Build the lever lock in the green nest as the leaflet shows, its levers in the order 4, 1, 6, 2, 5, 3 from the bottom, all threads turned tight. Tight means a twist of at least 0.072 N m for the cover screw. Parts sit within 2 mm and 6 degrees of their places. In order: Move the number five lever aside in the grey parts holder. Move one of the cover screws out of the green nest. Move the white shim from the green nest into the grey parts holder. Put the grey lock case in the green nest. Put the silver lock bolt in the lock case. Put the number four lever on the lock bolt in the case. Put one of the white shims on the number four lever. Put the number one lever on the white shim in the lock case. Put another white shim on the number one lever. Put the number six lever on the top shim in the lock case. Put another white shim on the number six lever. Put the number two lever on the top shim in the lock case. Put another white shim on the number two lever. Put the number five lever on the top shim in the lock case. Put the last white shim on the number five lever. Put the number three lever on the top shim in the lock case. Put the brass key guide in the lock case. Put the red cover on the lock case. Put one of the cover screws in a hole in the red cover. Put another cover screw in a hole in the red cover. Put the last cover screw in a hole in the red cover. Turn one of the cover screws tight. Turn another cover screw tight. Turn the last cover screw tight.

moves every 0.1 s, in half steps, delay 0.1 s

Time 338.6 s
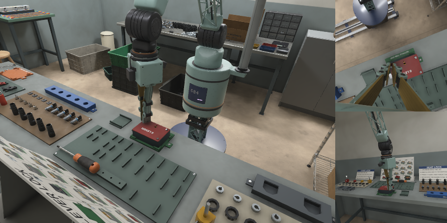C535 R481618413500600500541500409008e517441478

R500500500500582500500
R500500500500582500500
R500500500500582500500
R500500500500582500500
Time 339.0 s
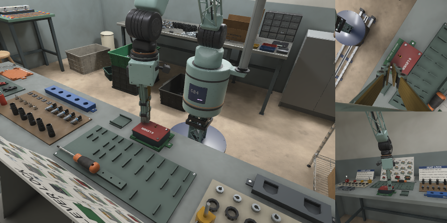C535 R481618413500600500481500402008e518441478

R500500500500582500500
R500500500500582500500
R500500500500582500500
R500500500500582500500
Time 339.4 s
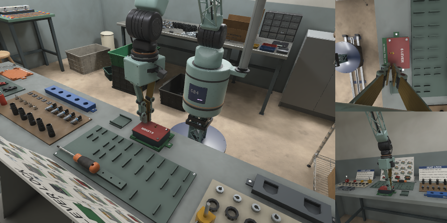C535 R481618413500600500427500432008e518441478

R500500500500582500500
R500500500500584500500
R500500500500582500500
R500500500498582500500
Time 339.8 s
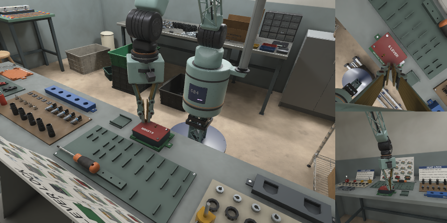C535 R481618413500600500400500495008e518441478

R500500500498582500500
R500500500500582500500
R500500500502582498500
R500500500500582498500
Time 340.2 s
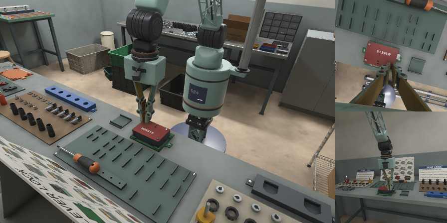C535 R481618413500600500416500554008e518442478

R500500500498584500500
R500500500500584502500
R500500500500582500500
R500500500500582498500
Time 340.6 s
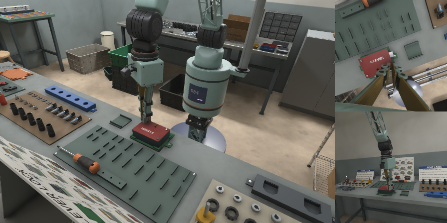C535 R481618413499600500464500593008e518441478

R500500500498582500500
R500500500500582500500
R500500500500582500500
R500500500500582500500
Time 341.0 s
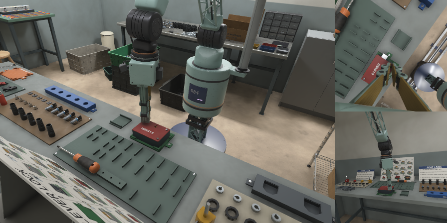C535 R481618413500600500525500597008e518441478

R500500500500584500500
R500500500500582500500
R500500500498584500500
R500500502498582500500
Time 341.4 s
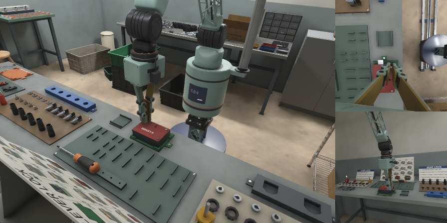C535 R481618413500600500577500564008e518441478

R500500500500582500500
R500500500502582500500
R500500500502582500500
R500500500498582500500
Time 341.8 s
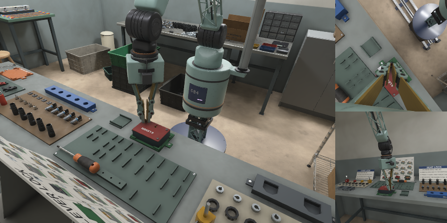C535 R481618413500600501600500507008e518442477

R500500500498572500500
R500500500500542500500
hold
hold
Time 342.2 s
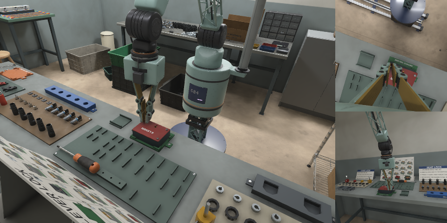C535 R481618413500600500594500466008e517442478

R500498500500466500510
R500498500500434500506
R500498500500420500500
R500498500500418500500
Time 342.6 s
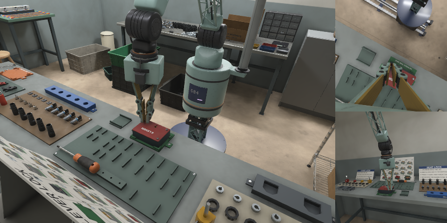C535 R481617413500600500600500497012e518441478

R500500500500418500500
R500500500500420500500
R500498500500420500500
R500500500500420500500
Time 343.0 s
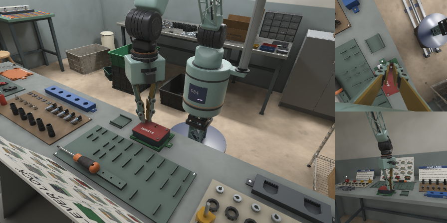C535 R481617413500600500587500548014e518441478

R500500502500420500500
R500500500500420500500
R500498500500420500500
R500500500500422500500
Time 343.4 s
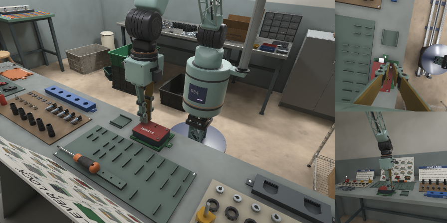C535 R481617413500600500544500590014e518441478

R500500500500420500500
R500500500500420500500
R500500500500420500500
R500500500500420500500
